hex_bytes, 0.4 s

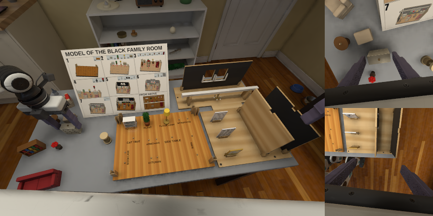R 418 278 173, 0 100 0, 100 0 2, 128. L -397 511 277, 0 100 0, 100 0 4, 76. Base. Head 2 54. Camera 565, 0 81 59, 100 0 0

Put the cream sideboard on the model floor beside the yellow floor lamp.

8008008008008008000007FF8018F4800800800671800800800800800
